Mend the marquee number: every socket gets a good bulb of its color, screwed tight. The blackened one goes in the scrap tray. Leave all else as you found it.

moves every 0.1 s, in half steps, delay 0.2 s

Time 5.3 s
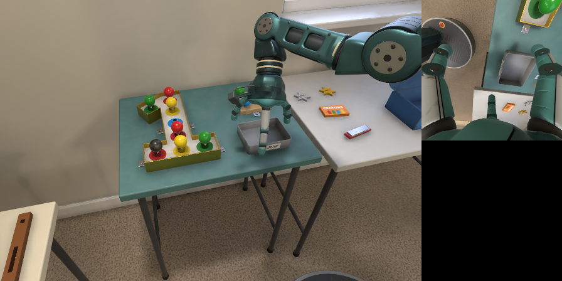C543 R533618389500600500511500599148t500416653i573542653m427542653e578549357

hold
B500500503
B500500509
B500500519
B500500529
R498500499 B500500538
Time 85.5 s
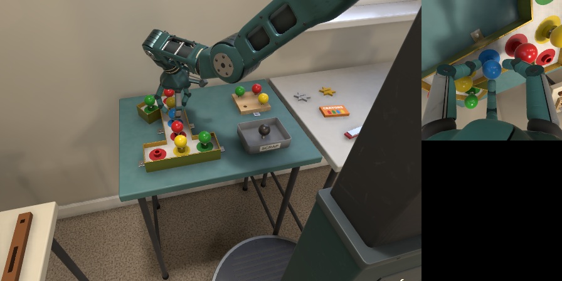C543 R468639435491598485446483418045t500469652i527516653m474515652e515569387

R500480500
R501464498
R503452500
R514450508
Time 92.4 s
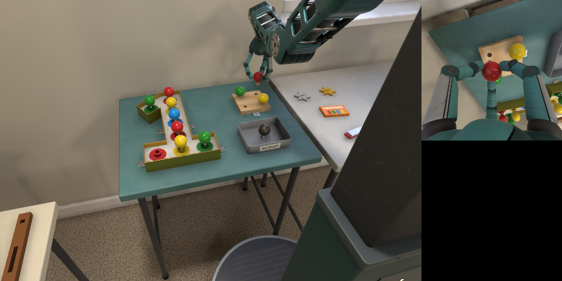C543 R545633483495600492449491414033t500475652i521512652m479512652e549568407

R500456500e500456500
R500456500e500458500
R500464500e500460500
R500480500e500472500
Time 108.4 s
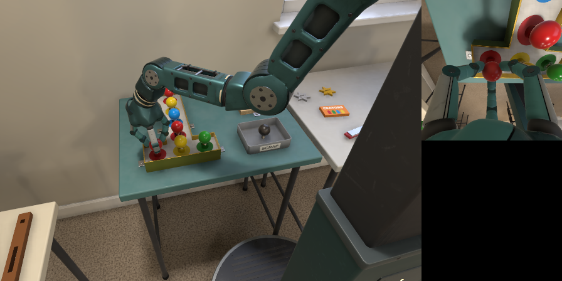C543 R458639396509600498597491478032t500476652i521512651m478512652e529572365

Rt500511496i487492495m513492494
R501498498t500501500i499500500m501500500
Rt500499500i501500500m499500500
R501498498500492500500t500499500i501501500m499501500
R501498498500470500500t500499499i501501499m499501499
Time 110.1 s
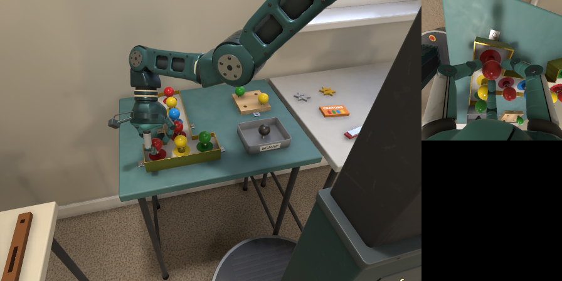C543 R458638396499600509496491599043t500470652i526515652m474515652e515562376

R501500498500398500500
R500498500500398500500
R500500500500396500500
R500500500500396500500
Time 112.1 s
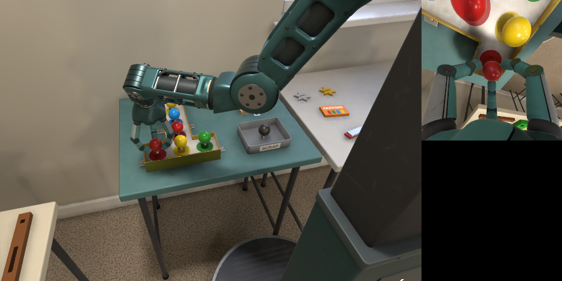C543 R458639396502600492520491402043t500470652i526515652m474515652e522569363

R503498500500502500500t500504500i496498500m503498500
R503500500500504500500
R500500500500506500500t500504500i496498500m503498500
R500500500500508500500t500499500i496498500m501500500
R500500500500516500500t500503499i495497498m504498499
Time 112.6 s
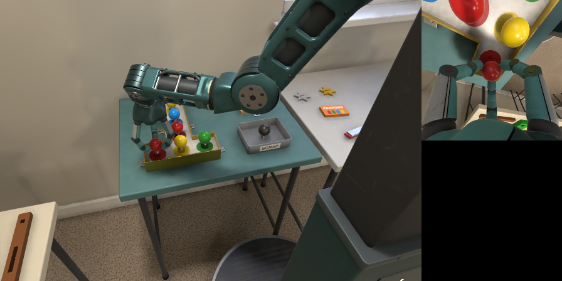C543 R458639396502600492518491402038t500473652i523513652m476514652e522569363

R500500500500534500500t500511496i486492493m514492494
R500500500500554500500t500516494i481489490m519489491
R500500500500576500500
R498500499500592500500i481489490m519489490
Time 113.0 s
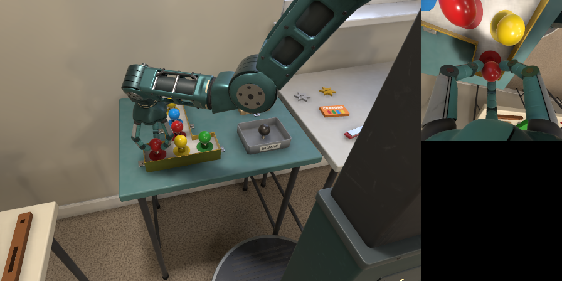C543 R458639396500600491499491400034t500474652i521512652m477513652e519568363

R500500500500600500500t500516493i480489489m521488489
R500500500500602500500t500518491i478487487m523487487
R500500500500602500500t500520491i476486486m525486486
R500500500498602499500
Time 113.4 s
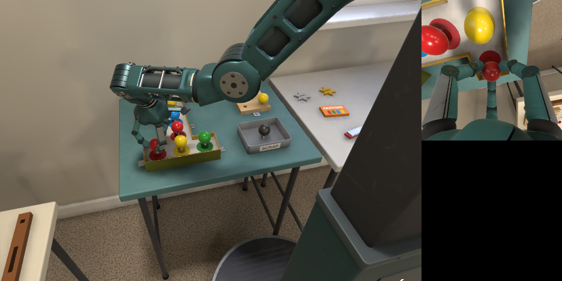C543 R458639396494600493436491424033t500475652i520512652m478513652e510562367

R500500500498602499500
R500500500498604499500
R500500500500604500500
R500500500500602500500
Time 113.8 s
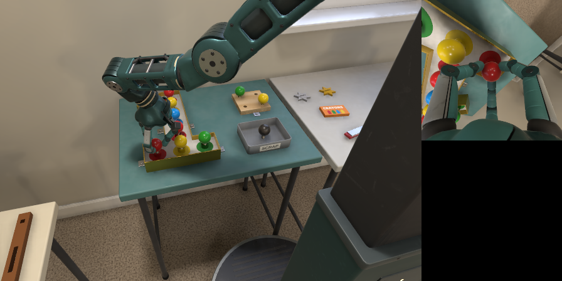C543 R458639396491600499401491489032t500475652i520512651m478513652e502554373

R500500500497602500500
R502500501497602500500
R502500501497602500500
R502500501500604500500
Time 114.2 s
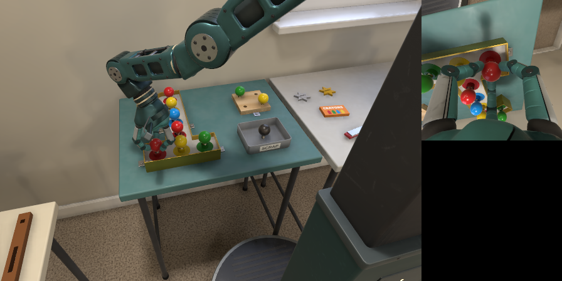C543 R458639396493600506421491561032t500475652i520512651m478513652e503553377

R502500501500604500500
R502500501499602502500
R502500501499602502500
R502500501499604502500
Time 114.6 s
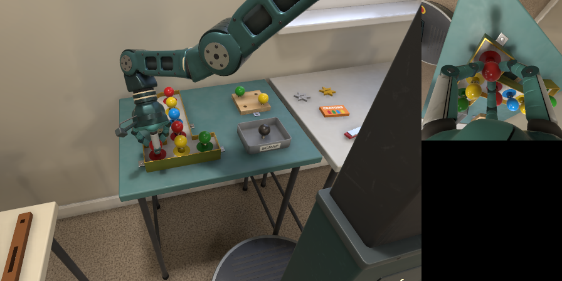C543 R458639396499600509485491598032t500475652i520512651m478513652e512560377

R502500501500604503500
R503500500500604503500
R503500500499602502500
R503502500499602502500
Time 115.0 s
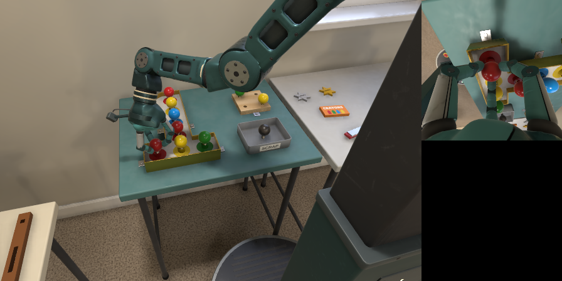C543 R458639396506600508558490581032t500475652i520512651m478513652e522567372

R503502500502604501500
R503500500502600501500
R501500498500586503500
R501500498500566503500
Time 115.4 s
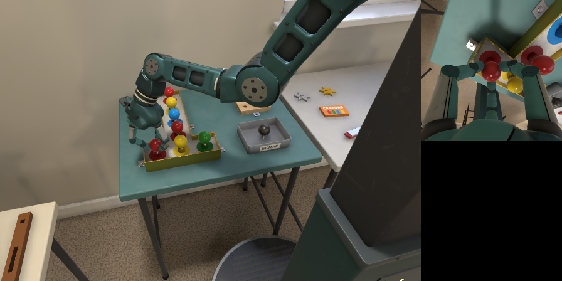C543 R458639396510600501598490518032t500475652i520512651m478513652e528571367

R501500498502538501500
hold
hold
hold
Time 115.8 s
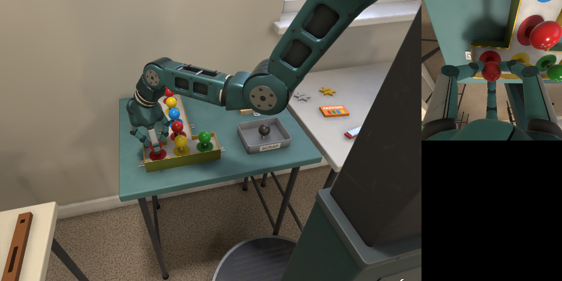C543 R458640396509600498597491479032t500475652i520512651m478513652e529572365

Rt500510496i487493494m513493494
Rt500499500i499500500m501500500
R500498497i501500500m499500500
R500498497500490500500t500499500i501501500m499501500
R501498498500468500500t500499500i501501500m498501500
R500498500500444500500t500499500
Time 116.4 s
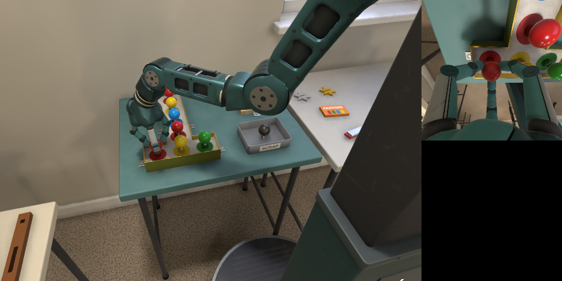C543 R458639396509600498597491478036t500473652i522513652m477513652e529572365

R500498500500420500500i500500499
R500496500499402502500
R500496500499394502500
R500498500500392500500
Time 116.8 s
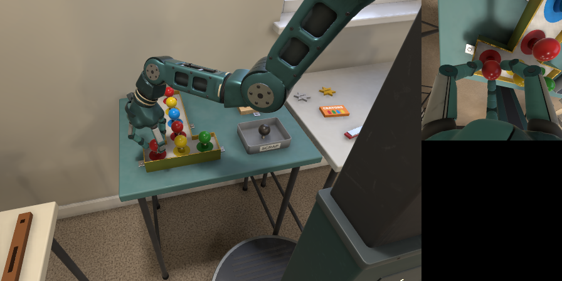C543 R458639395509600502596490527039t500471652i523514652m475514652e527570368

R499498502500392500500
R499500502499392502500
R500500500500392500500i502501501
R502500501500392500500t500499500m499500500
